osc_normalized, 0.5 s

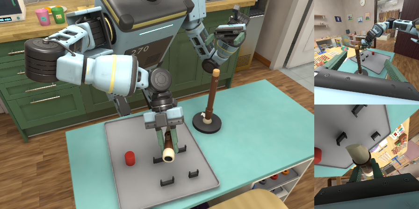R 591 -263 117, 59 -22 -78, 64 72 28, 27. L 391 151 271, 33 -94 -7, -91 -30 -28, 110. Camera 930 -559 669, -62 46 -64, 60 80 0

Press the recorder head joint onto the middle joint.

[-0.056, 0.166, 0.227, 0.319, -0.174, -0.433, 1.00, 0.000, 0.000, 0.000, 0.000, 0.000, 0.000, -1.00]
